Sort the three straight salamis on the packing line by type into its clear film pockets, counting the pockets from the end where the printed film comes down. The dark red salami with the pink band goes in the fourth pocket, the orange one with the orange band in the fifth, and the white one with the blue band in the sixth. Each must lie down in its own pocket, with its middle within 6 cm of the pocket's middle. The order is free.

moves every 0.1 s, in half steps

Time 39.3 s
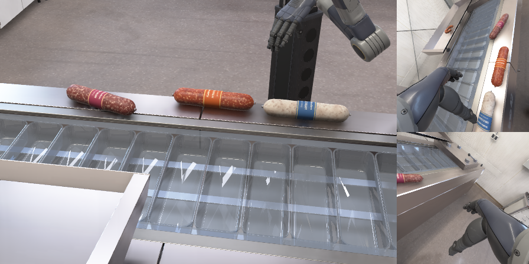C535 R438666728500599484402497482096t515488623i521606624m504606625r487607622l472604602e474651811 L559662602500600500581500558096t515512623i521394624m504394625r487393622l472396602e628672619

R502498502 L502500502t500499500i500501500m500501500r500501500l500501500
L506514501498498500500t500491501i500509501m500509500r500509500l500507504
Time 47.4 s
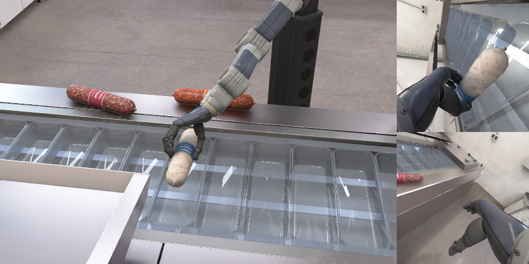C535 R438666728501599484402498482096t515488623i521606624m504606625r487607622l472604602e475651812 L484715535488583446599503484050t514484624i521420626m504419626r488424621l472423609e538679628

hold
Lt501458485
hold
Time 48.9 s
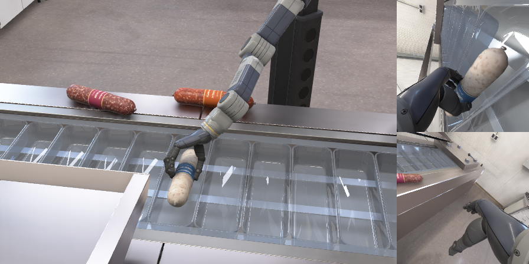C535 R437666728501599484402498482096t515488623i521606624m504606625r487607622l472604602e475651812 L484735535488582444599504484050t514484624i521420626m504419626r487424621l472423609e542683628

L502528504
L502520504t503458485r501505500
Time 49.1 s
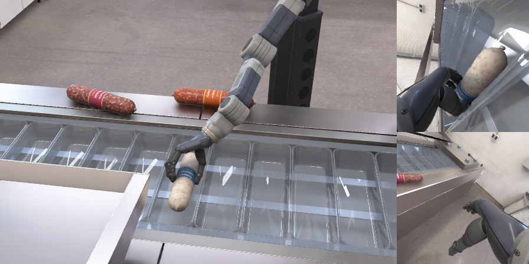C535 R438666728500599484402497481096t515488623i521606624m504606625r487607622l472604602e475651812 L485737535487582444599504484050t514484624i521420626m504419626r487424621l472423609e543683628

L499510506500502500500
L499508506
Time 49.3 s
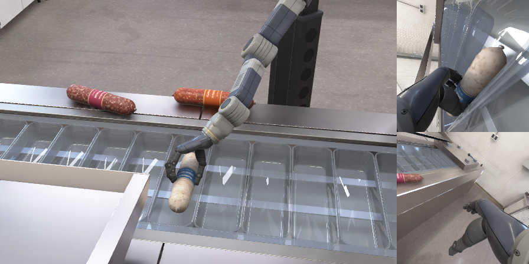C535 R438666728500599484402497482096t515488623i521606624m504606625r487607622l472604602e475651812 L484737535487581444599505484050t514484624i521420626m504419626r487424622l472423609e543683627

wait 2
Lt502468491i500518497m501511497
Lt500489498i500506499m500504499r500501500
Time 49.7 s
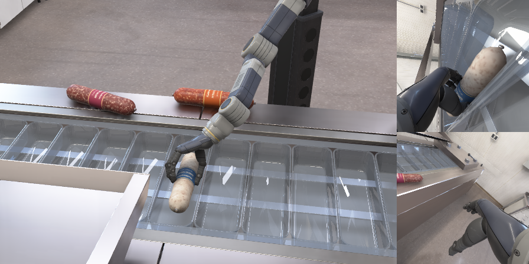C535 R438666728500599484402497482096t515488623i521606624m504606625r487607622l472604602e475651811 L484737535487581444599505484050t514484624i521420626m504419626r487425622l472423609e543683627

L497506506t500501500i500499500m500499500r500499500l500499500
L499504506t500502500i500498500m500497500r500497500l500497500
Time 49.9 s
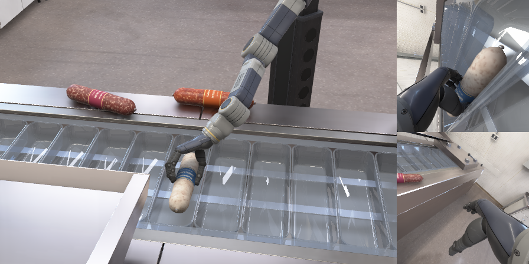C535 R438666728500599484402497482096t515488623i521606624m504606625r487607622l472604602e475651811 L484737535486581444598505484052t514486625i521419625m504420626r487425622l472423609e543683627

L499502506t500502499i500496500m500495499r500496500l500496500
L499496506t500504499i500496500m500494499r500495500l500495500
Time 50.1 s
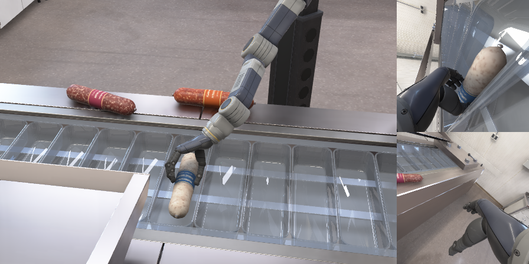C535 R438666728501599484402498482096t515488623i521606624m504606625r487607622l472604602e475651811 L484737535486582444598505483052t514485624i521417626m504421626r487422622l472421609e543683627

L499480506t500512499i500492500m500487500r500492500l500491500
L500458504i500496500m500484500
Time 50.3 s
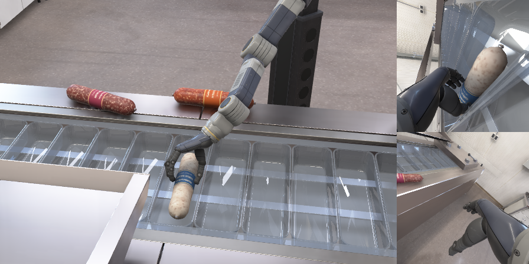C535 R437666728501599484402498482096t515488623i521606624m504606625r487607622l472604602e475651811 L484736535487582444598505483056t515487624i521413626m504419625r487418622l472416609e543683628

L502436504t500510500i500501500m501485499l501496500
L503420506500498500500m501491499e479490512
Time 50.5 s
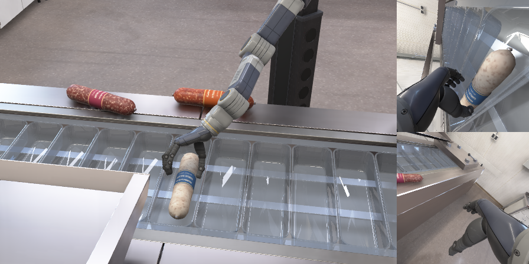C535 R437666728501599484402498482096t515488623i521606624m504606625r487607622l472604602e475651811 L484729535487582444598505483071t515496624i521412626m504407625r487415622l472412609e542683629

L505420515500490502500t500498500i500503500m500504500
L505426527500482504500t500495501m500509501
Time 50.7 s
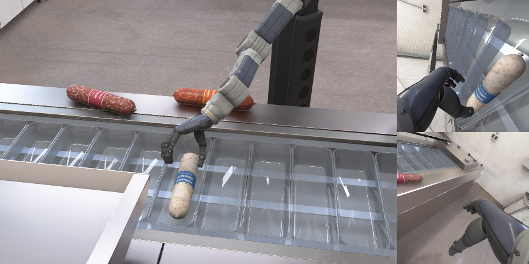C535 R438666728500599484402497482096t515488623i521606624m504606625r487607622l472604602e475651812 L484720537488581443599505487071t515496624i521414626m504406625r487414622l473412609e539683632

L508436543501474506500
L509442553501468508500t500497500
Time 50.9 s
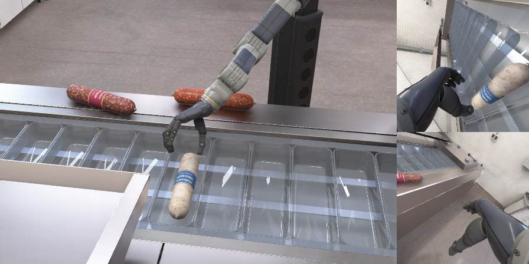C535 R438666728501599484402498482096t515488623i521606624m504606625r487607622l472604602e475651811 L485712541491581442600508496064t515493625i521415626m504413626r487414622l473412609e537686638

L510452561501466508500m500502500
L511460567501464508500e490528579
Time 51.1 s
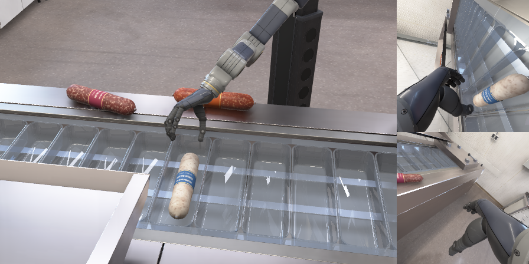C535 R437666728501599484402498482096t515488623i521606624m504606625r487607622l472604602e475651811 L486707548496581442599511509062t515491624i521415626m504414626r487414622l473412609e536690646

L513466572501464508500e494526582
L513472574501466508500e502524579
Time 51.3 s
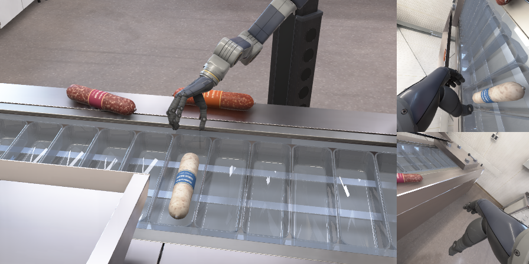C535 R437666728501599484402498482096t515488623i521606624m504606625r487607622l472604602e475651811 L487703556501581442596515522062t515491624i521415626m504415626r487414622l473412609e535693656

L513478574501466508500
L515482574501464508500
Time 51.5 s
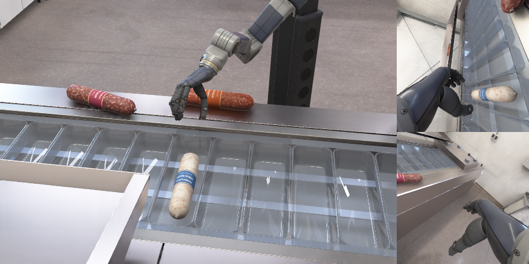C535 R437666728501599484402498482096t515488623i521606624m504606625r487607622l472604602e475651811 L489700564506582442592518535062t515491624i521415626m504415626r487414622l473412609e537696664

L515486576499464508500
L514488578501466508500
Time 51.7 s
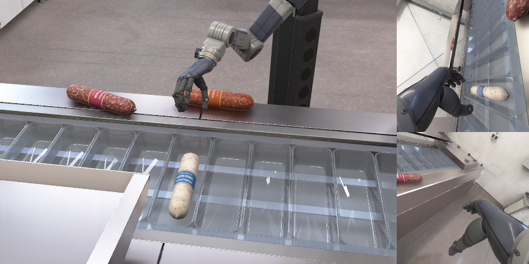C535 R437666728501599484402498482096t515488623i521606624m504606625r487607622l472604602e475651811 L490698573510582443586522547062t515491624i521415626m504415626r487414622l473412609e539698672

L514492578501466508500
L515496576501464508500
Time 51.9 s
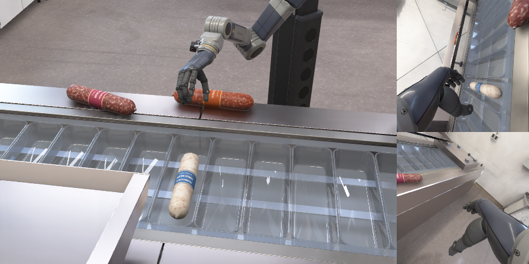C535 R437666728501599484402498482096t515488623i521606624m504606625r487607622l472604602e474651811 L492697582514582445578525557062t515491624i521415626m504415626r487414622l473412609e542700679

L517498576501464508500e521504556
L517500576501466508500
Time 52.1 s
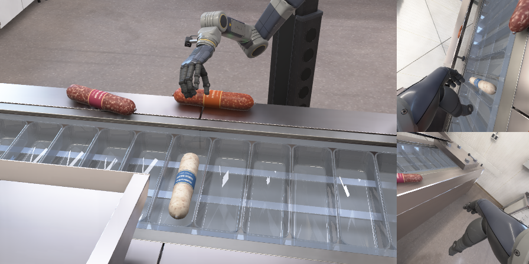C535 R437666728501599484402498482096t515488623i521606624m504606625r487607622l472604602e474651811 L494697590519583448569527567062t515491624i521415626m504415626r487414622l473412609e545700685

L516502578501466506500
L517504576501464506500
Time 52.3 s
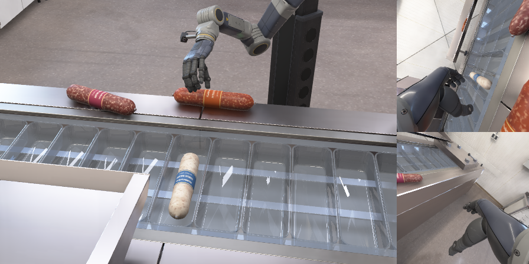C535 R437666728501599484402498482096t515488623i521606624m504606625r487607622l472604602e474651811 L496697599522584450559529576062t515491624i521415626m504415626r487414622l473412609e548701690

L517506576501464508500
L517510576501466508500
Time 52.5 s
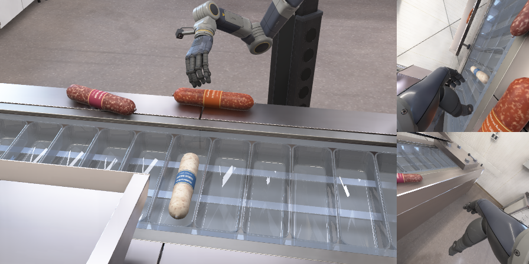C535 R437666728501599484402498482096t515488623i521606624m504606625r487607622l472604602e474651811 L497697608526585454546531583062t515491624i521415626m504415626r487414622l473412609e551702693

L519514574501466506500
L519518572501468506500
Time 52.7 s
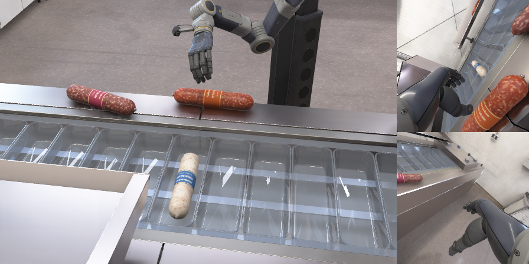C535 R437666728501599484402498482096t515488623i521606624m504606625r487607622l472604602e474651811 L500699616528586457534532588062t515491624i521415626m504415626r487414622l473412609e553702695

L516518558501474506500
L514516540502482502500
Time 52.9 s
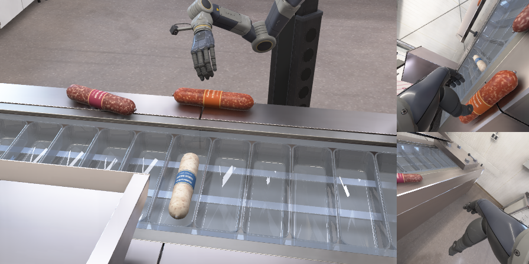C535 R437666728501599484402498482096t515488623i521606624m504606625r487607622l472604602e474651811 L501701623530587460524533591062t515491624i521415626m504415626r487414622l473412609e555702697

L508510521502490500500
L503504506
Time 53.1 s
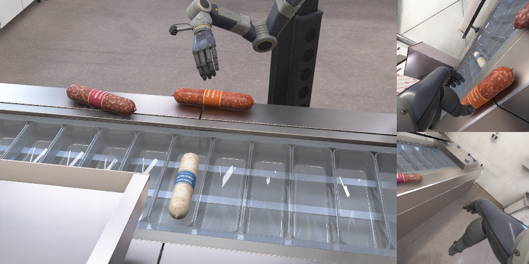C535 R437666728501599484402498482096t515488623i521606624m504606625r487607622l472604602e474651811 L502702626531587462520533592062t515491624i521415626m504415626r487414622l473412609e555702698

hold
hold
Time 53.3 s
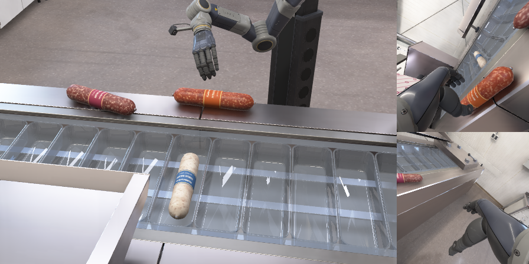C535 R437666728501599484402498482096t515488623i521606624m504606625r487607622l472604602e474651811 L502702626531587462520533592062t515491624i521415626m504415626r487414622l473412609e555702698

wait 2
L504500498
hold
